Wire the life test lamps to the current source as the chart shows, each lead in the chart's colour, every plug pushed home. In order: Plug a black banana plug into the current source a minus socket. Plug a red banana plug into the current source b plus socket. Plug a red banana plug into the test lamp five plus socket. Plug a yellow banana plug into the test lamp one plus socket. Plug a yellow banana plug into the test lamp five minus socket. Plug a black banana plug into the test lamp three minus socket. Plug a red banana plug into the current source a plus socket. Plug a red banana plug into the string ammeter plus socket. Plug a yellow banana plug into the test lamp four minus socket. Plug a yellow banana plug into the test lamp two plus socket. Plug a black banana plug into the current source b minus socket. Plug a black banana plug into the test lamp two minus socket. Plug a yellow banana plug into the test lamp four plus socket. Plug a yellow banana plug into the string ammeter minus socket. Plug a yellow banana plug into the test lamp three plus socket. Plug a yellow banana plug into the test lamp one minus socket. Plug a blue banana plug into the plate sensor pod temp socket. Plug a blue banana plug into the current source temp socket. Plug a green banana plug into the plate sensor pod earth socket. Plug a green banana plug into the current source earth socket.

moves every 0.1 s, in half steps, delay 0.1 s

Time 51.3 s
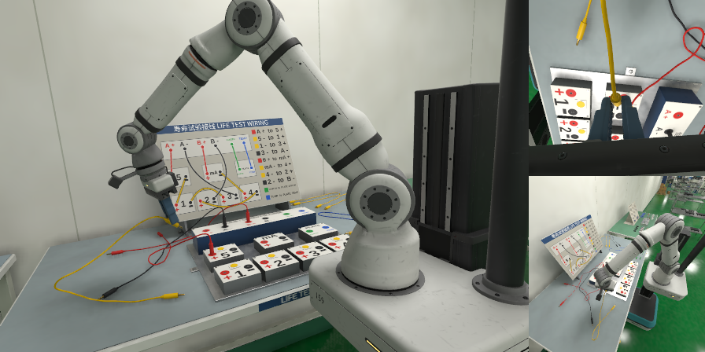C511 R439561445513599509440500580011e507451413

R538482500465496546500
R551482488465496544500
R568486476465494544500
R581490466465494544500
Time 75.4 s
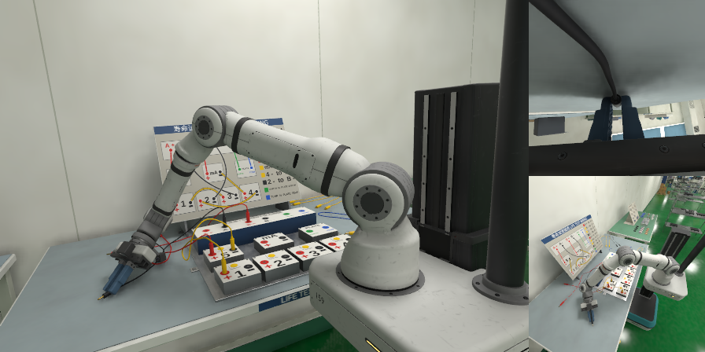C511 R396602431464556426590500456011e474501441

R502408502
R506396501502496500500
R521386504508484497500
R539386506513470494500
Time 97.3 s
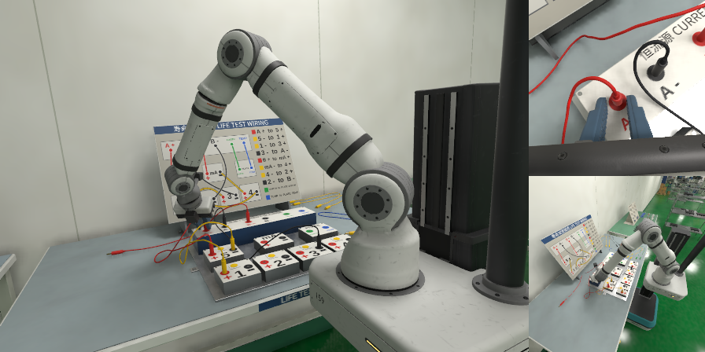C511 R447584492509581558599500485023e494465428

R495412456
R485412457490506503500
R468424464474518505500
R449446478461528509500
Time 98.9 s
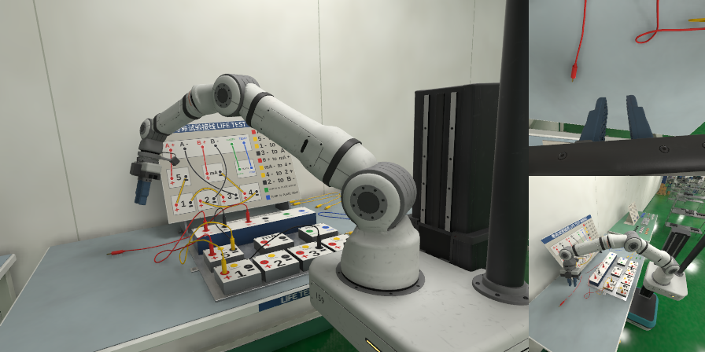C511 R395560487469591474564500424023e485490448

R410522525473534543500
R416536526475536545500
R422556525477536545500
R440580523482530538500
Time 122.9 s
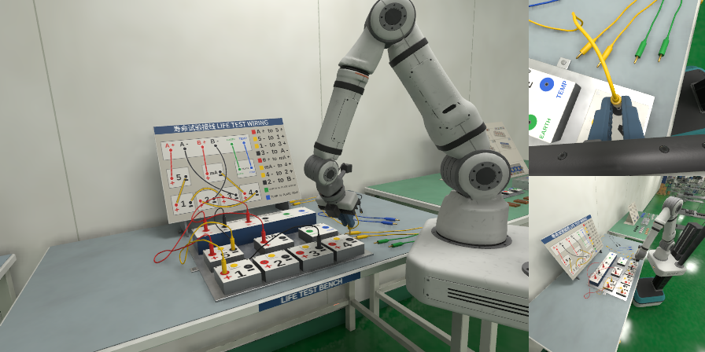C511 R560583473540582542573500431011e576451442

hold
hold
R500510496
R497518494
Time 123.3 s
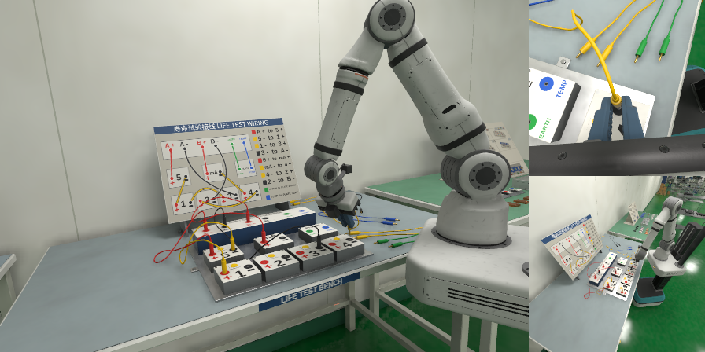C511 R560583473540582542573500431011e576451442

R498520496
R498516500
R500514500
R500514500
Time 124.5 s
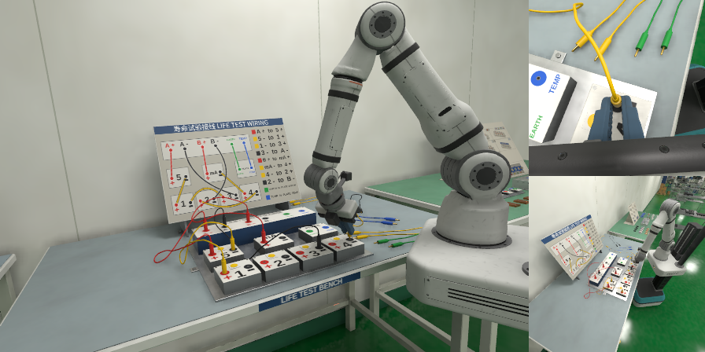C511 R559588472540582542573500431011e571454442

R502524502
R502524502
hold
hold
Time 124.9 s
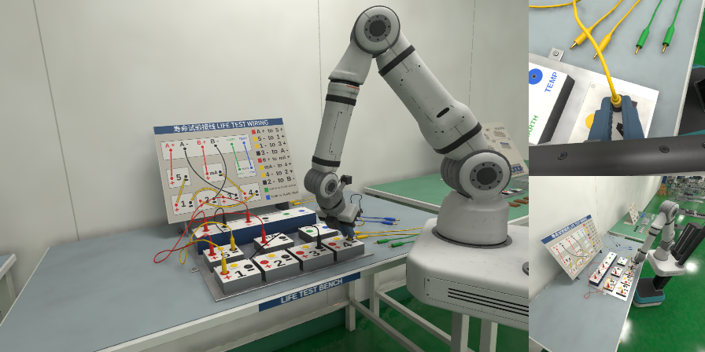C511 R559590472540581543572500431011e568456442

R500508502
R500500500
R500498500
hold
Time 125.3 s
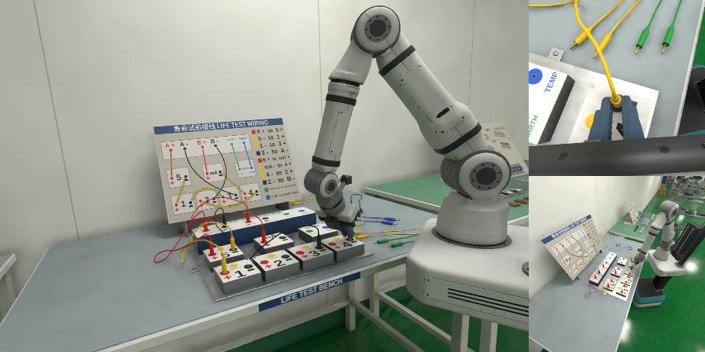C511 R559590472540582542573500431011e569455442

hold
R500498500500500500512
hold
hold
hold
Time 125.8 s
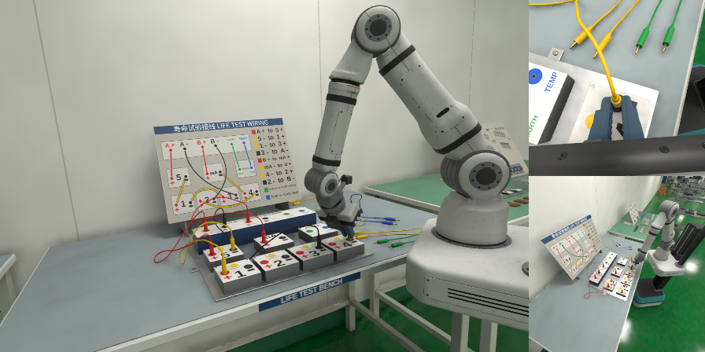C511 R559590472540582542573500431011e569455442

hold
hold
R495488495
R486464487
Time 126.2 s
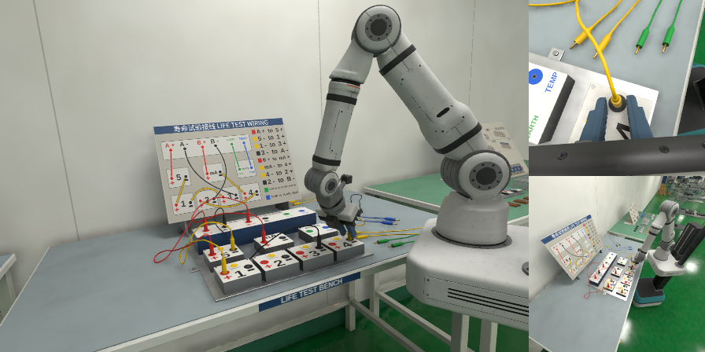C511 R559590472540582542573500431023e569455442

R477436476
R472414469500498500500
R471414477496488502500
R474434499489468507500
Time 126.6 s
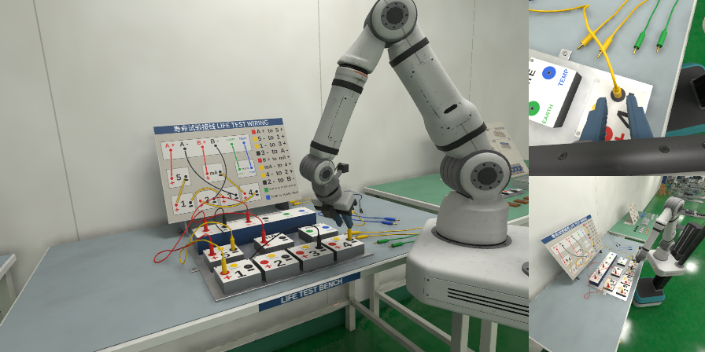C511 R555579468539582542573500432023e578449438

R480458520483452510500
R488476534481446510500
R490486539481446510500
R493490543481446508500
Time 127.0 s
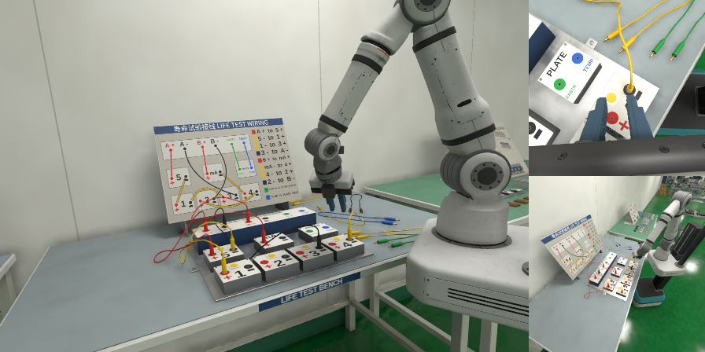C511 R551568472519589542591499459023e597442438

R495492543479446507500
R495494545478446505500
R497496545478448503500
R497496545480450500500
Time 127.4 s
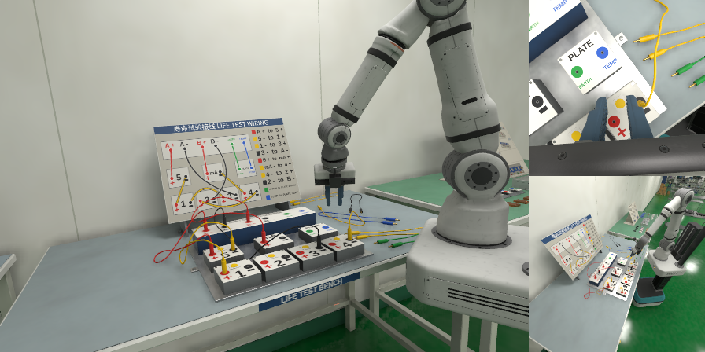C511 R550567479503594533600500491023e605440440

R499498544482450498500
R501498546481448496500
R502498550481448494500
R504498554481446492500
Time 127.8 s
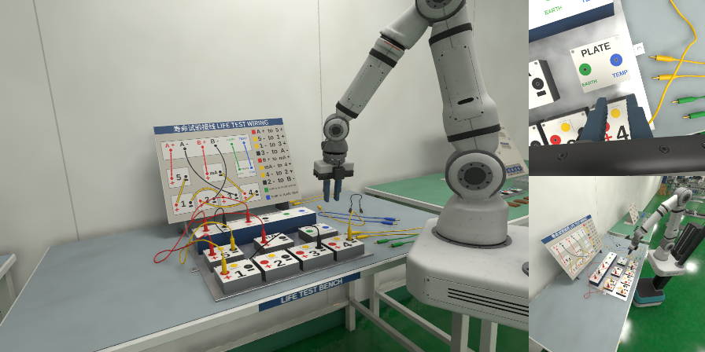C511 R550566489494598520597500526023e607440444

R504498554481444490500
R506498556481444488500
R507498558482444486500
R507500560484444486500
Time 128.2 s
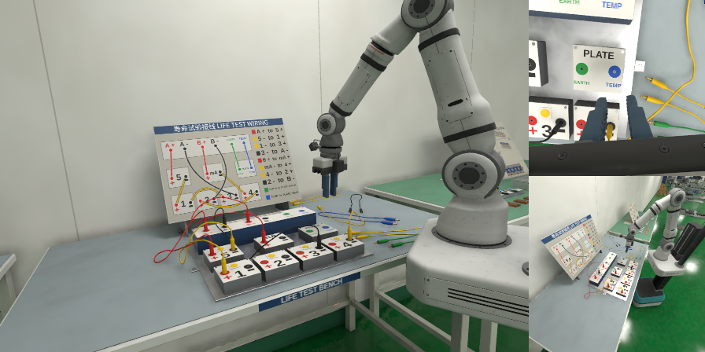C511 R551566502498600503577500564023e601443455

R509500561486444485500
R511500561488446483500
R511500563490446481500
R510500565492446481500
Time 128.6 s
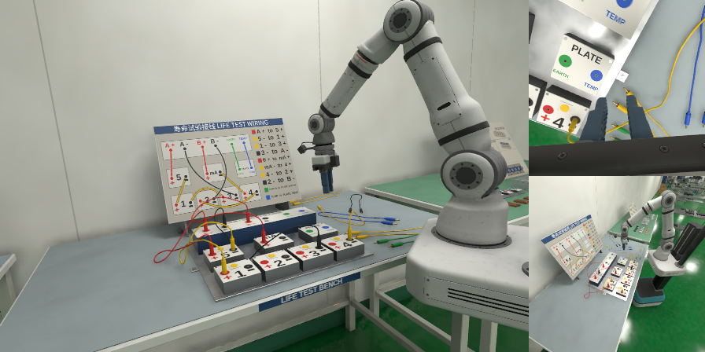C511 R553566514510599494547501588023e595448466

R512500565494444481500
R512500567497444478500
R512502567499446478500
R510502569499446478500
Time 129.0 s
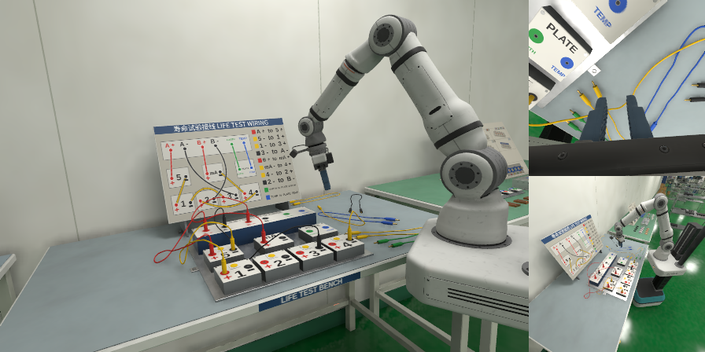C511 R555566528526597497510500599023e588454474

R510502569502446480500
R510502569504446479500
R508504570508446479500
R508504572510446481500
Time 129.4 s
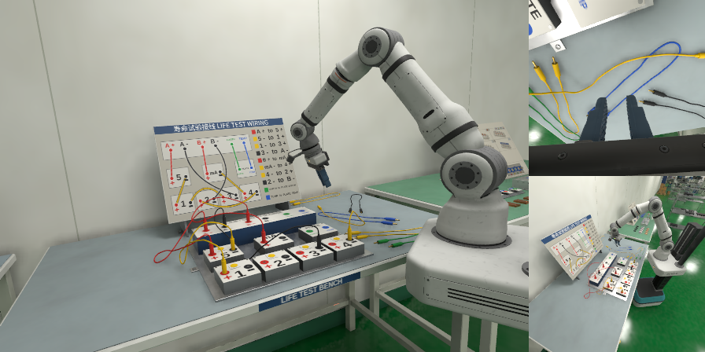C511 R557566542539592510473501596023e584459479

R506504570510444481500
R506504570512444482500
R504508568514444482500
R504508568516446484500
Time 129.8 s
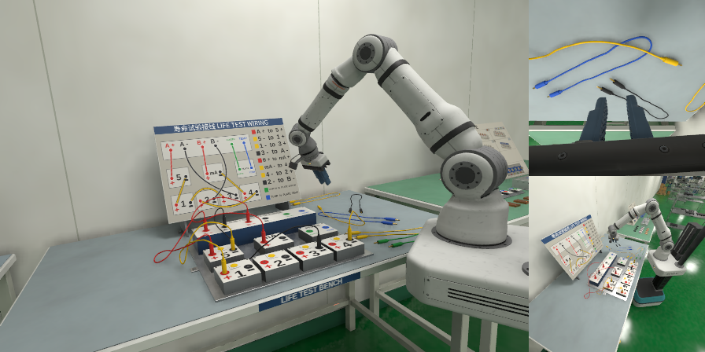C511 R558567554543586529442501582023e582461481

R504510566516446486500
R502512566519446490500
R499516564519444490500
R497518561521444491500
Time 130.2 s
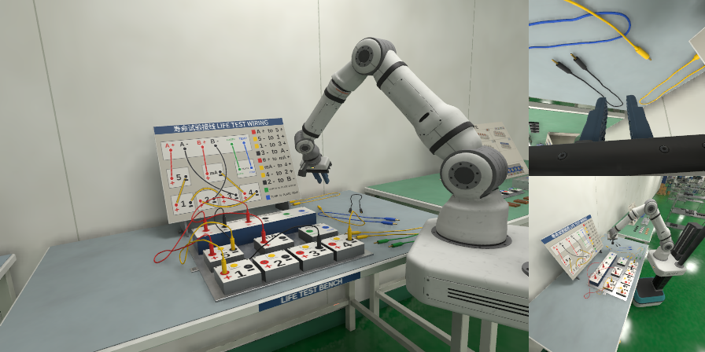C511 R558570570533575557414500550023e583462484

R497522557521446493500
R496528551520446498500
R495540545520448498500
R494556535518452500500
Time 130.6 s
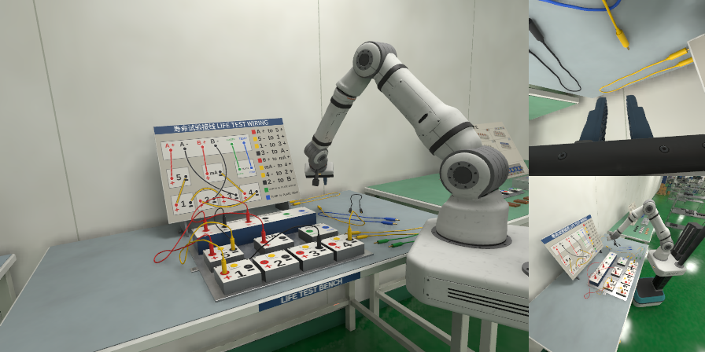C511 R558573580515566574402501520023e585464488

R491566525514462502500
R493570513508474503500
R496556502504486502500
R500530498
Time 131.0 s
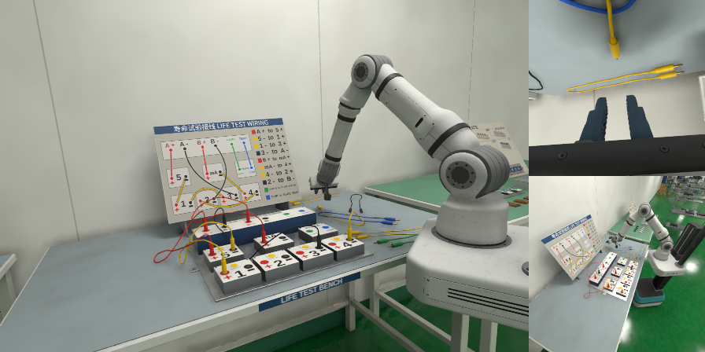C511 R557586586495558581400501493023e585472497

hold
R502498500500500502500
hold
R500500500
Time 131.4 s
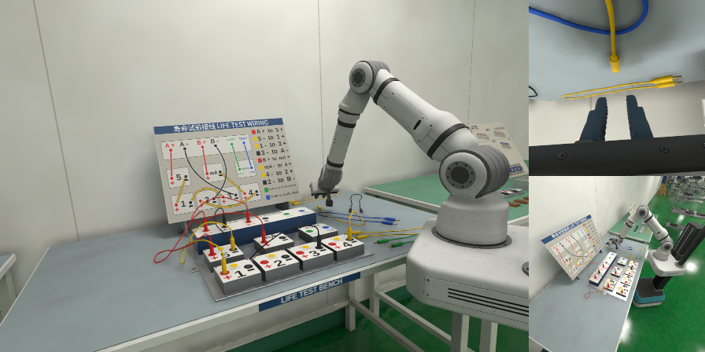C511 R557589586492557582400500490023e585474499

R500502498
R498516500
R498534502502500500500
R496546502
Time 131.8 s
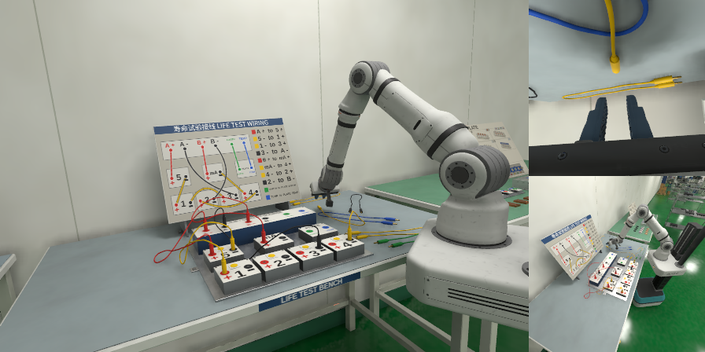C511 R556590586492557582400500490023e584475500

R498548500502498500500
R500538500
R500530500
R500516500
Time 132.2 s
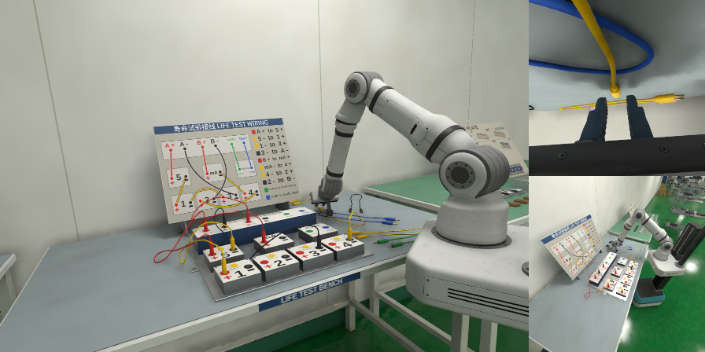C511 R556600586492556582401500490023e582482504

hold
hold
R500500500500500500477
hold
hold
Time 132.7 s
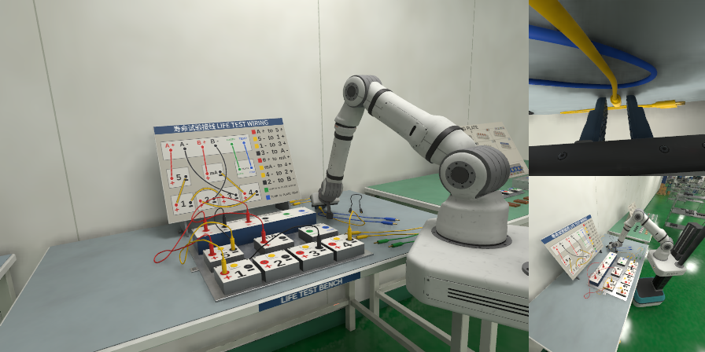C511 R556602586492556582401500490023e581484505

hold
hold
hold
hold
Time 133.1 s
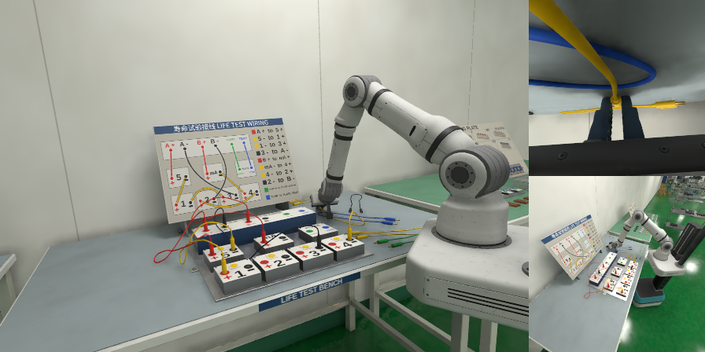C511 R556602586492556582401500490011e581484505

hold
R500472498
R500442498
R499412494496502500500
R496400486492504499500
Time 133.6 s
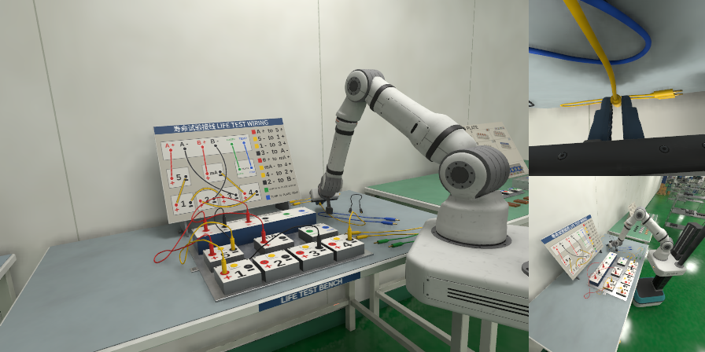C511 R556594586492556582401500490011e582480503

R491394473488508499500
R487398459482510498500
R482412450478510499500
R477430442476510499500
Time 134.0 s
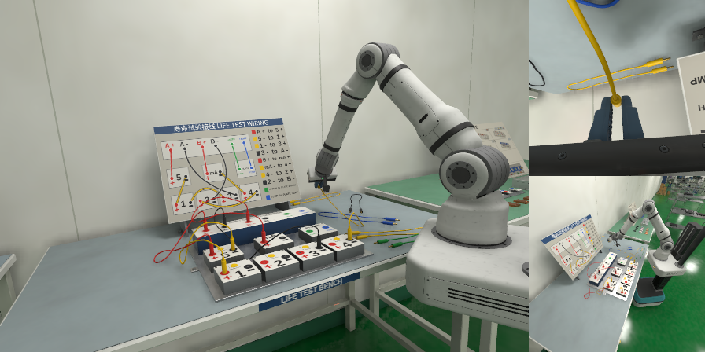C511 R553572579497566575400500496011e589461486

R472446431474512499500
R466456419472514499500
R460464402468516502500
R457470388464518502500
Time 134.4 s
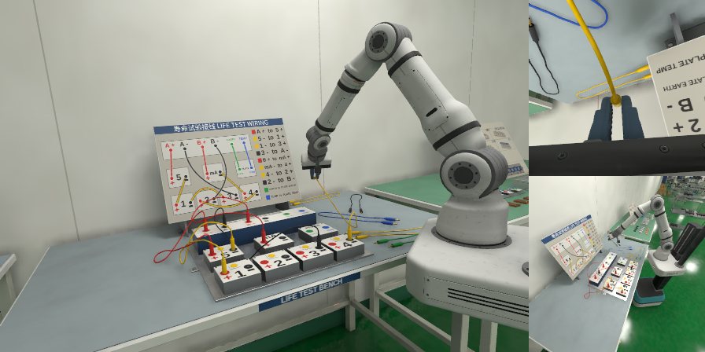C511 R547562563503578562400500505011e590453474

R452474379460518503500
R449480375460518505500
R447486373460518507500
R447490371462518506500
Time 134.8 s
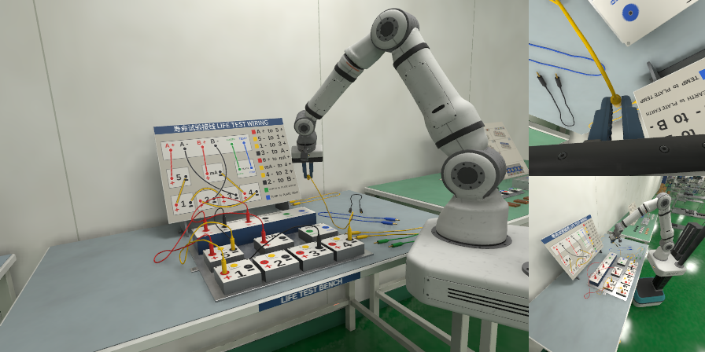C511 R537557538506592539402499518011e590449464

R447494371462518506500
R447496371463518508500
R447496373463518508500
R445498374463518510500
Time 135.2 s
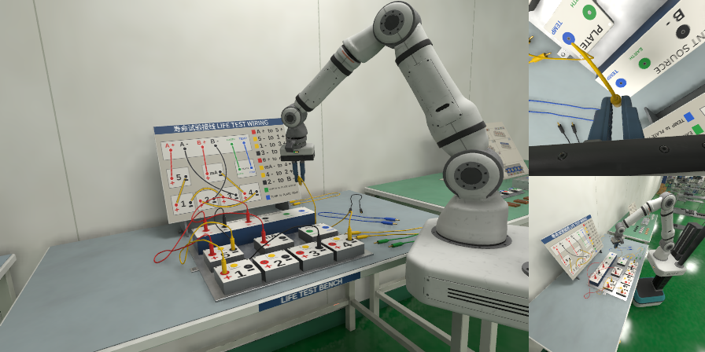C511 R526556512504599515404499529011e589448458

R445500372463518512500
R445502372465518512500
R445502372465518514500
R443506374464518516500
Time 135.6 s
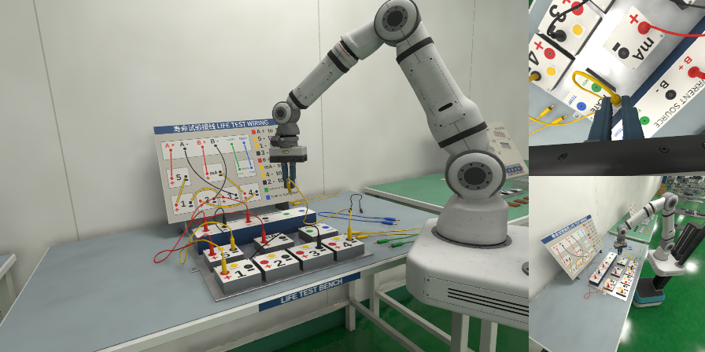C511 R516555490497600495408500539011e587448455

R443508374464518516500
R443510374464520518500
R441516374462520521500
R444526380462522523500
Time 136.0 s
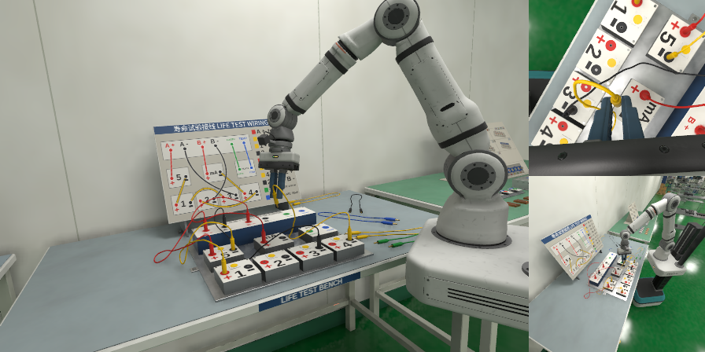C511 R503557461481593470415499553011e584448450

R450550399464520522500
R461574422470516520500
R479590456481510512500
R494590485
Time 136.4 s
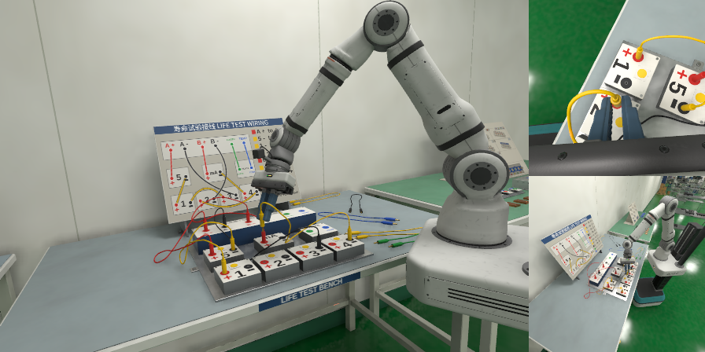C511 R495568445466583456421500561011e578451450

R502578498498502502500
R502560500
R502534500
hold
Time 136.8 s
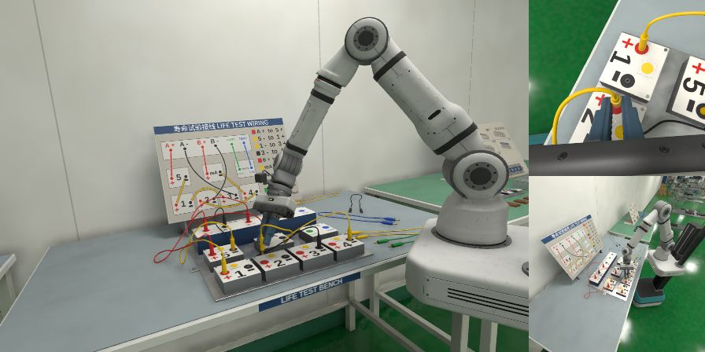C511 R495583445464582455422500562011e567458453

hold
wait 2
R502510498
R504518498
R504520498
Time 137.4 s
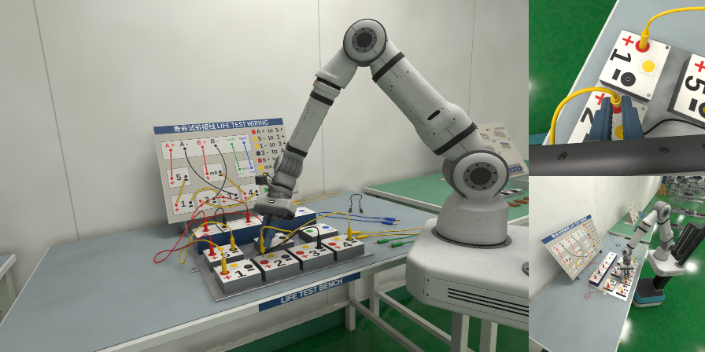C511 R495583444464582455422500562011e567459453

R500516500
R500514500
R500512500
R500508500
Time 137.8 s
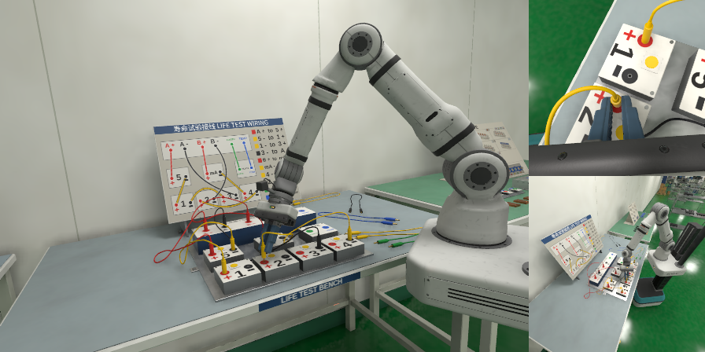C511 R496587444464582455421500562011e564461454

hold
hold
hold
R500512498
R498520498
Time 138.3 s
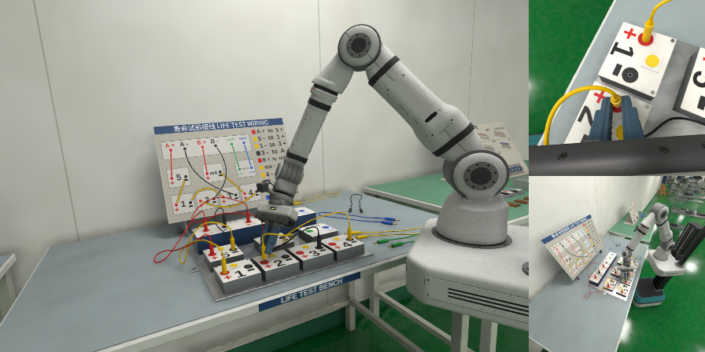C511 R496588444464581454422500562011e564461455

R498524498
R498524498
R498524498
R498514498
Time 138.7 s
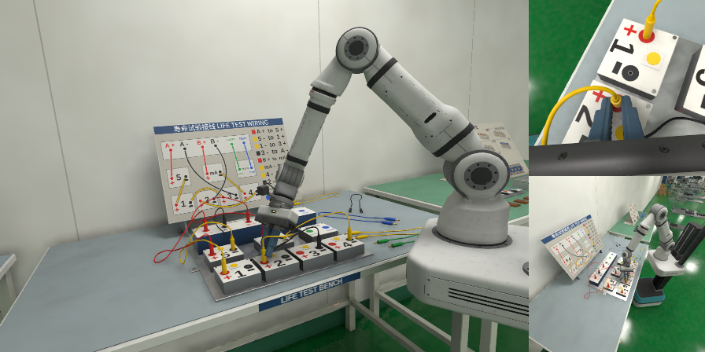C511 R496590444464581454421500562011e562463455

R500508498
R500500500
hold
R500498500
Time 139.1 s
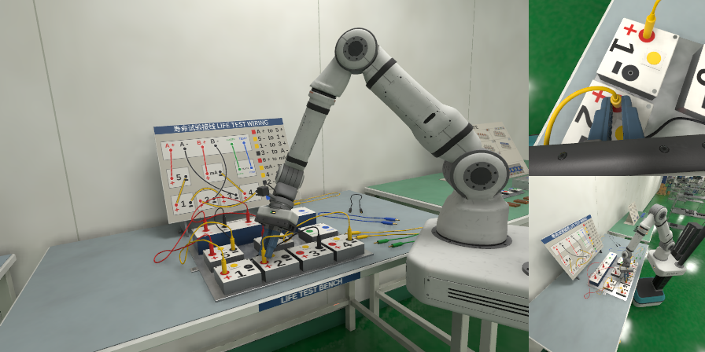C511 R496590444464581454422500562011e562463455

hold
hold
hold
R500498500500500500512
hold
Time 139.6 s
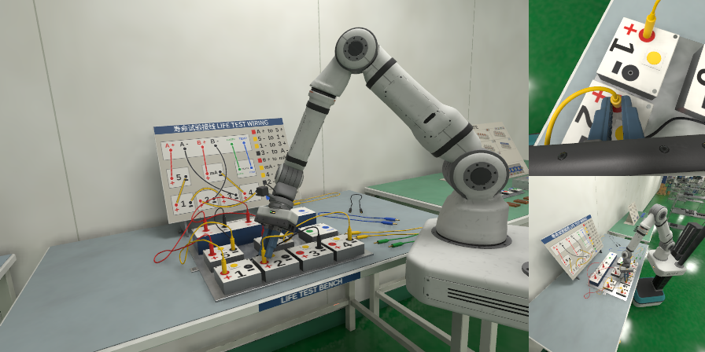C511 R496590444464582455422500562011e562462455

hold
hold
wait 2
R502496502
R509476509
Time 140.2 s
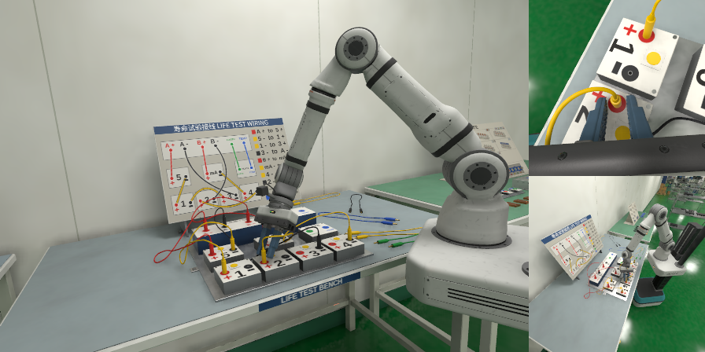C511 R496590444464582455422500562023e562462455

R516452518
R523426527
R528414537502502498500
R538412550505514493500
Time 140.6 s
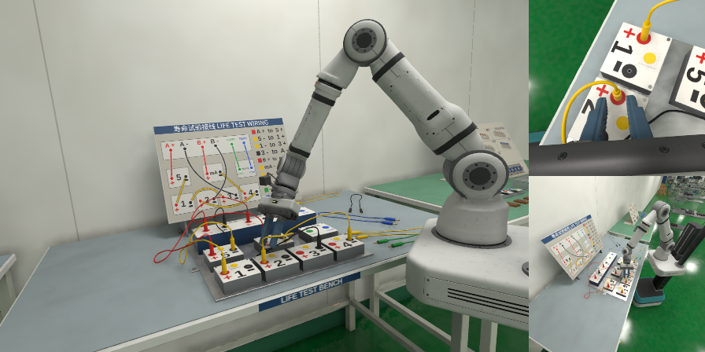C511 R499579448464582455422500562023e573454454

R546420563511528489500
R552440570514540484500
R557460576518546480500
R560478580515548476500
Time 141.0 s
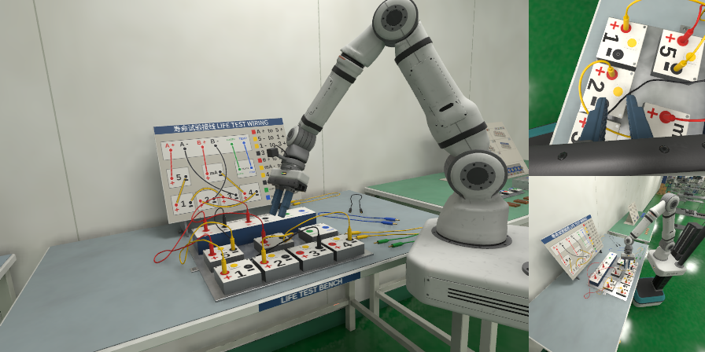C511 R507565459463586466433500574023e587447451

R562484581515550476500
R564490583513550474500
R566490581511550473500
R568494583509550471500
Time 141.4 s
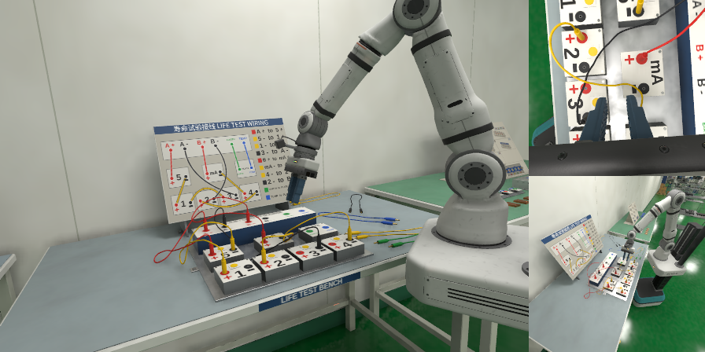C511 R519561476469594487462500593023e597443449

R570496584507550471500
R570498584503550471500
R572498582501550472500
R572500582499550472500
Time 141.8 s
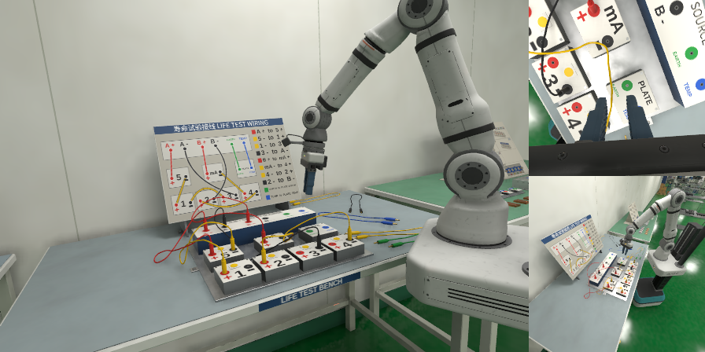C511 R535560494487599499500501600023e600443452

R574500582497550470500
R574500582495550470500
R572502580493550473500
R572502578489550473500
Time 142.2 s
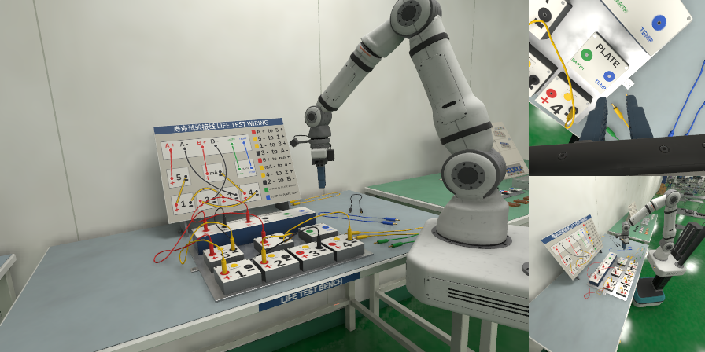C511 R548560509504600498531501595023e599444458

R571504576487550475500
R569504576485550476500
R569504575483550478500
R567506573482548480500
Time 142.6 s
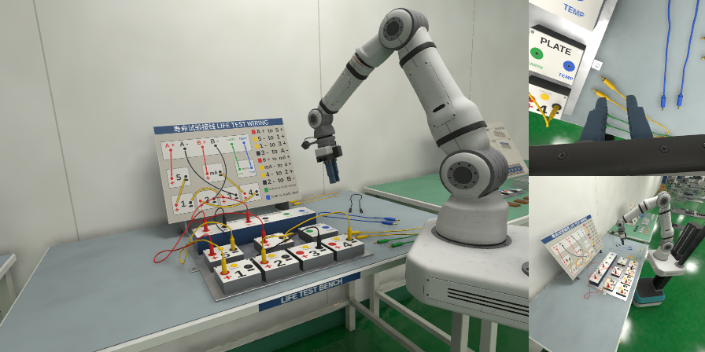C511 R563560525518597485562500579023e597450471

R565508571480548482500
R560510569478548482500
R560510567476550485500
R558514566477550489500
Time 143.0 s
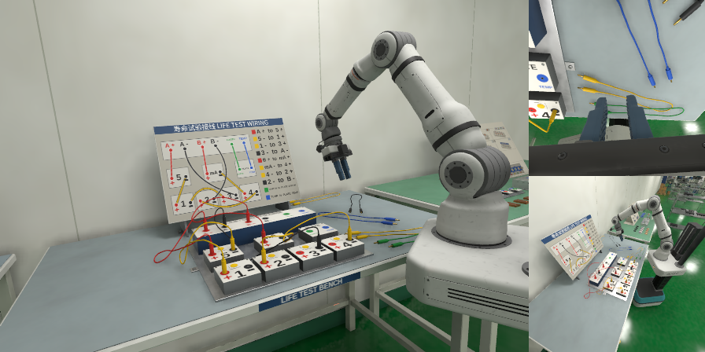C511 R576561539522591464585500553023e598459489

R556518564475548491500
R552522562475548493500
R547530561473548493500
R543540557473548497500
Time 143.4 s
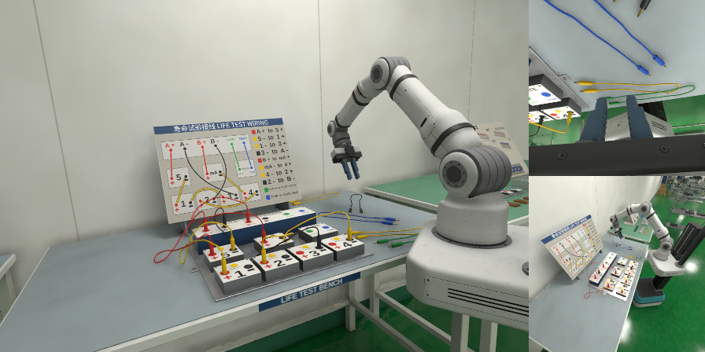C511 R587565553512581443598500520023e603474507

R538554552474548499500
R531572543478542501500
R522584530482534502500
R510582517490522503500
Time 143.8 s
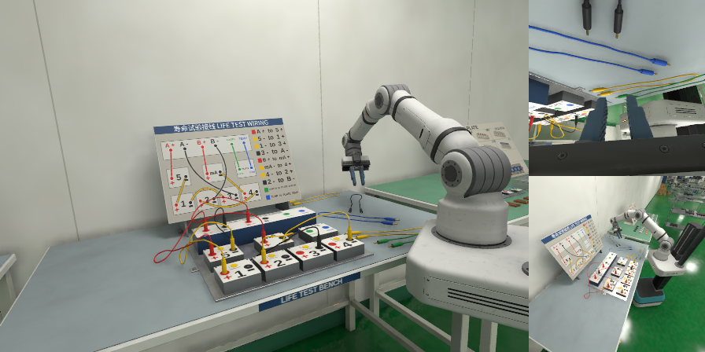C511 R595578564489568428599500485023e613499525

R503570508494510503500
R500540502
R500516500500500500500
hold
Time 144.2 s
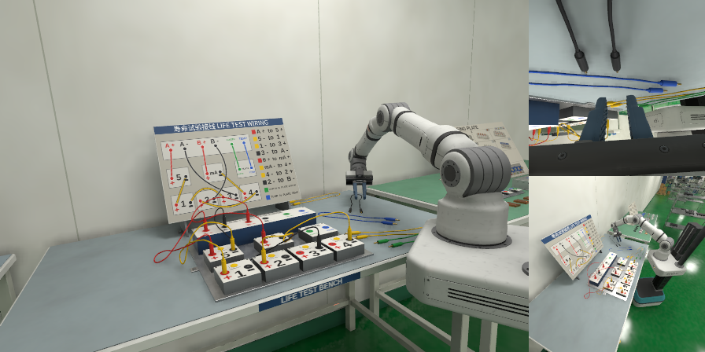C511 R596589566483565426598500478023e615506528

hold
hold
R500518500
R502536500
